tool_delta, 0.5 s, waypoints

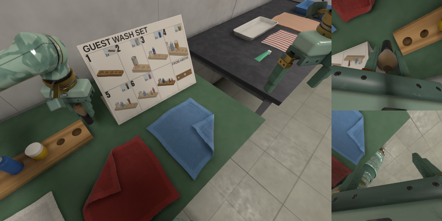R 310 249 277, 0 100 0, 99 0 15, 110. L -263 386 294, 0 100 0, -100 0 -3, 33. Base. Head 0 52. Camera 1331, 0 79 62, 100 0 0

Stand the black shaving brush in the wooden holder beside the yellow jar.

R501502501500500500500 L499498500500500500495 B497502506 E499500
